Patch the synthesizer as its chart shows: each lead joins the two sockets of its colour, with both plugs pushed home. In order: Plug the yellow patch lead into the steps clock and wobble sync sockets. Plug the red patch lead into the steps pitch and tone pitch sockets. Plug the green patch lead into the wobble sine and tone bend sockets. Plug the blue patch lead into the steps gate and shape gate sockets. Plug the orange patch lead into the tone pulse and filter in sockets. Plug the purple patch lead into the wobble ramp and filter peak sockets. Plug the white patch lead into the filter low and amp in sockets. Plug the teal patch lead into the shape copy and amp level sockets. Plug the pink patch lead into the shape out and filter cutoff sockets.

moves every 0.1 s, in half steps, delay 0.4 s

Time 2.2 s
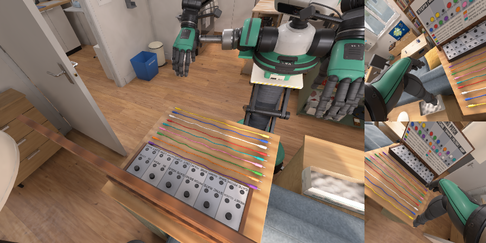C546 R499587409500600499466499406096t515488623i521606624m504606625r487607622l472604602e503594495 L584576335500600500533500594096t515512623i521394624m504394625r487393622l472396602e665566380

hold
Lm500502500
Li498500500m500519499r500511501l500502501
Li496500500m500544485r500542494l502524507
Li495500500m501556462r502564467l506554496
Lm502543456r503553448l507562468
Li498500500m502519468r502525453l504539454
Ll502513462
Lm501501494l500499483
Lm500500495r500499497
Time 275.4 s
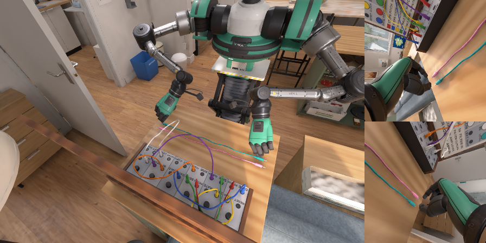C546 R465643388462590520454500411007t515531624i516563625m506544574r490540566l478539559e446581468 L565643337539590480546500589007t515469624i515438625m507456575r490460566l479461559e643600373

Re520554515
Re523554514
R503500499e525556513
Re530556512
Re536556513
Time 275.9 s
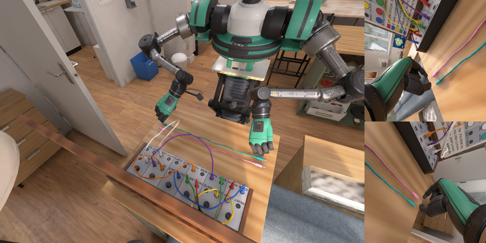C546 R465643388462590520454500411007t515531624i516563625m506544574r490540566l478539559e449593472 L565643337539590480546500589007t515469624i515438625m507456575r490460566l479461559e643600373

R500500500e540558512
Re541554510
hold
R500498500
hold
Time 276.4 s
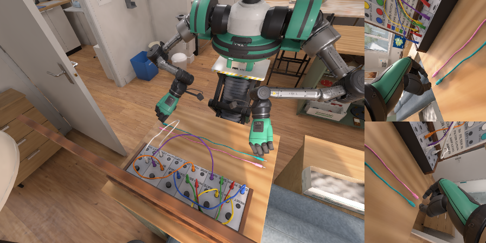C546 R465643388462590520454500411007t515531624i516563625m506544574r490540566l478539559e459611476 L565643337539590480546500589007t515469624i515438625m507456575r490460566l479461559e643599373

hold
R502502501503500508500 L499502502494500493500
R504506502506502518500 L500506504486498486500
R506510502506502526500 L500510506483498478500
R507516503508502534500 L498516506479500472500
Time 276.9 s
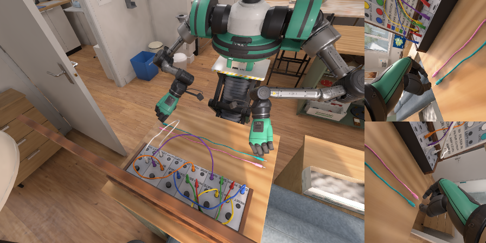C546 R465643388461590520454500411007t515531624i516563625m506544574r490540566l478539559e462614477 L565643337539590480546500589007t515469624i515438625m507456575r490460566l479461559e643599373

R507524503511500537500 L498524506477500471500
R507532503511500535500 L500532506477498471500
R506540502508502527500 L501540507481498477500
R503544503505502519500 L500546504487500484500
R501540503502500510500 L499540502
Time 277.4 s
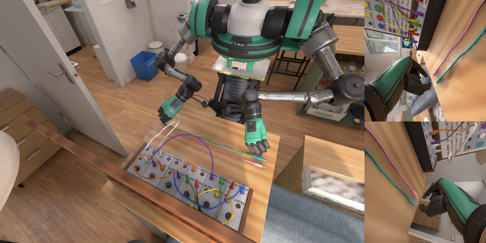C546 R466645389443578526453495412007t515531624i516563625m506544574r490540566l478539559e464616473 L565645338554578468546504589007t515469624i515438625m507456575r490460566l479461559e637602372

R502530501 L499528502
R502516501 L499516502
L502508501
Rt504499501 Lt503501501
Rt503501500i500498499 Lt504501501
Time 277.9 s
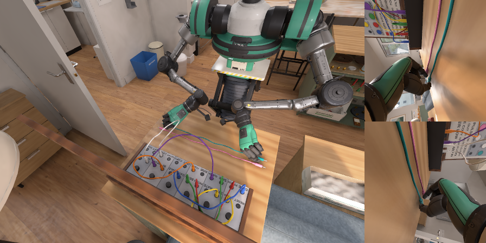C546 R466655390430564531453492412007t515531624i516563625m506544574r490540566l478539559e468620469 L566655339566564460546508588007t515469624i515438625m507456575r490460566l479461559e629608373

Rt504506499i501494498m500500497r500500498l501500499 Lt504499501i500502500
Rt504510497i501490497r500500497l501500497 Lt503496500i500504500
Rt504511497i501490497m500500497
Rm500500497r500500497 Lt503495500i501505500
Rt503506499i501493498m500500497r500500497l500500498 Li501506500
Ri501493498m500500497l500500498 Lt503496501i501506500
Rm500500497r500500497l500501498 Lt502495500i501508499
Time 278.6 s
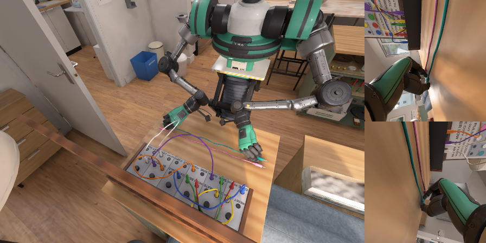C546 R466656390430564531453491412000t513536623i516559624m507544572r490540564l479540557e469620469 L566656339565564460546508588004t512467624i515439626m507456575r490460566l479461559e628609374

Ri501492497m500500497r500501497l500501498 Lt503497499i501506498m500500499
Lt503493497i502511496m500500497r500500498l500500499
Rt503507498i502491497m500500497r500501497l500501498 Lt504488495i503515494r500500497l500500497
Lm500500497l501500497
Lt503488496m500500497r500500497
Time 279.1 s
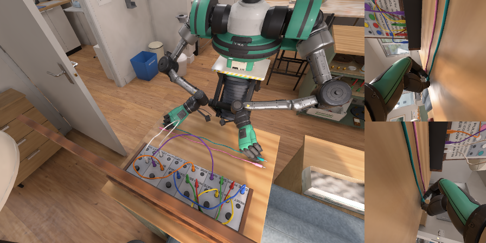C546 R466656390430564531453491412000t513537623i516558624m507544568r490540561l479540555e469620469 L565656339565564459547509588000t512464625i515441627m507457575r490460566l479461559e628609374

Ri501492498m500501498r500501499l500501499 Li502515495m500500497r500500497l501499498
Lm500500497l500500498
Lm500500497r500500497l500500498
Ri501491497r500501499 Lm500500497r500500497l500500498
R497500501 L502500501
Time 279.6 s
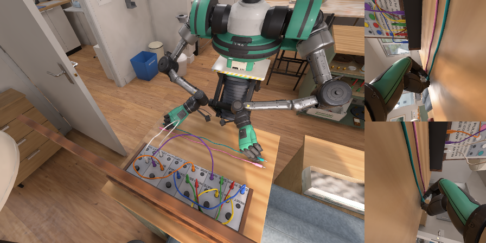C546 R466656390430564531453491412000t513537623i516558624m507544564r490541557l478542552e469620469 L566656339565564459547509588000t513462624i516442626m507456570r490460562l479461556e629608374

R497494501 L502496501m500500497r500499497l500499498
R498488499 L503490499
R500484500t501505499i501495499r499501500 L502484501t502492498i502510497m500500497
R502482501498500495500t500502500i500498500m500500501l501499500 L499480502502500505500t501495499i501507498m500499499r499498499l500499499e503488493
R504480500495500491500m500499502r500500502l501499501 L497480503504500510500m500499500r499498500l500499500
R505478498491502485500i501497499l501499502 L496478500508498516500i501506498m500500502r499499501l500500501
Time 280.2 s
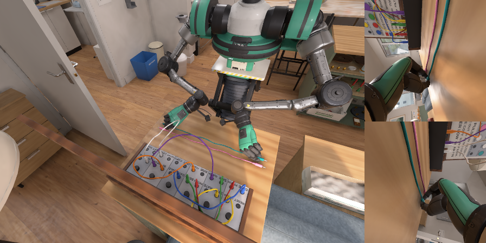C546 R466655390430564531453492412000t514537623i516557624m507545563r490542556l478542551e468620470 L566656339565564460547508588000t514463624i516443626m507456566r490460558l479460553e629608374

R503476497487502479500t500504499i501496499m500499502r500499502 L496474500511498522500t501493498r500500502
R502472496485502474500 L496472500512498529500
R499470497483502469500 L496470498513498531500
R491468496481502468500t500504499m500500501 L491468496514498534500
R482466497481500468500 L483466495514498534500
